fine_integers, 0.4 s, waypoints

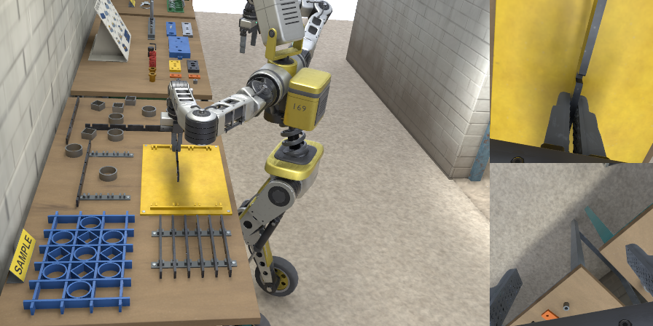R 303 -354 263, 0 0 -100, 0 100 0, 110. L 280 297 90, 1 0 -100, -86 -51 -1, 6. Base. Camera -454 1692 975, 28 -81 -51, -92 -38 10
30256,-35399,26254,-8,-31409,7,11000,27979,29666,8987,-27280,15570,-150,584,0,0,0

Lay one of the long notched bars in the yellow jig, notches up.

30250,-35417,26244,-10,-31411,23,11000,26077,34209,6136,-27251,15645,-31,0,11,-9,-4
